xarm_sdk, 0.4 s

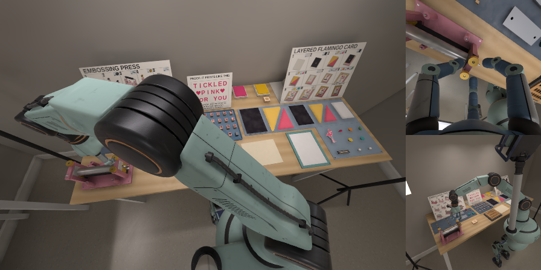R 285 539 167, -1 0 -100, -2 -100 0, 40, tips 0 -28 147, 24 13 146, -25 14 147. Base. Camera 37 201 694, 47 -7 -88, -14 -99 0
arm.set_servo_cartesian([284.6, 539.0, 166.7, 179.7, 0.5, -1.1])
arm.set_gripper_position(239)
arm.move_thumb(0.0, -27.7, 146.6)
arm.move_index(24.3, 13.5, 146.3)
arm.move_middle(-24.8, 13.9, 146.9)
base.move(0.0, 0.0, 0.0)

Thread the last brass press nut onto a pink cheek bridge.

arm.set_servo_cartesian([284.4, 538.7, 170.6, 179.6, 0.5, -1.1])
arm.set_gripper_position(241)
arm.move_thumb(0.0, -27.6, 146.7)
arm.move_index(24.1, 13.2, 146.3)
arm.move_middle(-24.6, 13.6, 147.0)
base.move(0.0, 1.1, 0.0)
